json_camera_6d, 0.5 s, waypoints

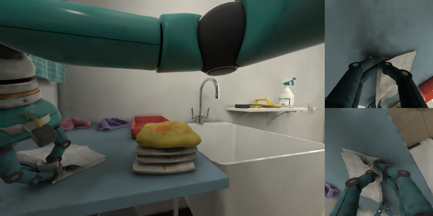R -232 122 215, -12 90 41, -39 34 -86, 0, tips 0 -6 146, 12 2 146, -12 3 147. L -425 116 290, 24 93 27, 34 -34 88, 0, tips 0 6 146, 12 1 145, -12 -1 146. Base. Head -3 3. Camera 157, 0 -100 -5
{"right": {"position": [-0.232, 0.122, 0.215], "rotation": [0.915, 0.262, -0.307, -0.386, 0.339, -0.858], "gripper": 0.000, "thumb": [0.000, -0.006, 0.146], "index": [0.012, 0.002, 0.146], "middle": [-0.012, 0.003, 0.147]}, "left": {"position": [-0.425, 0.116, 0.290], "rotation": [-0.910, 0.117, 0.399, 0.341, -0.338, 0.877], "gripper": 0.000, "thumb": [0.000, 0.006, 0.146], "index": [0.012, 0.001, 0.145], "middle": [-0.012, -0.001, 0.146]}, "base": [0.000, 0.000, 0.000], "head": [-0.051, 0.050]}

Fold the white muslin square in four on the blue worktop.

{"right": {"position": [-0.232, 0.124, 0.212], "rotation": [0.917, 0.262, -0.300, -0.379, 0.338, -0.862], "gripper": 0.000, "thumb": [0.000, -0.002, 0.139], "index": [0.012, 0.004, 0.143], "middle": [-0.012, 0.005, 0.143]}, "left": {"position": [-0.427, 0.118, 0.287], "rotation": [-0.911, 0.116, 0.395, 0.338, -0.337, 0.878], "gripper": 0.000, "thumb": [0.000, 0.003, 0.139], "index": [0.012, -0.005, 0.143], "middle": [-0.012, -0.004, 0.143]}, "base": [0.000, 0.000, 0.000], "head": [-0.049, 0.051]}
